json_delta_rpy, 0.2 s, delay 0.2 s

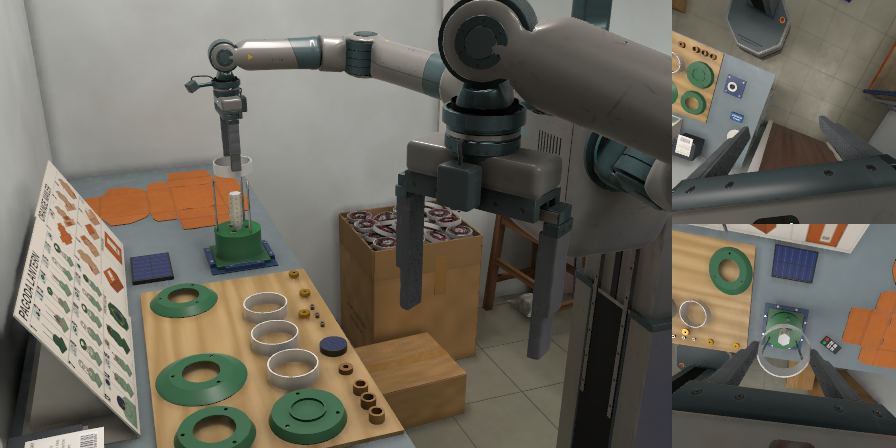R 565 -684 268, 0 0 -100, 5 -100 0, 94. L 478 477 438, 0 0 -100, -54 84 0, 128. Base. Camera 748 1001 770, -24 -90 -38, -96 26 -2

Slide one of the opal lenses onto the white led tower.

{"right": {"position": {"x": 0.4, "y": -0.7, "z": -8.0}, "grip": 0.66}}
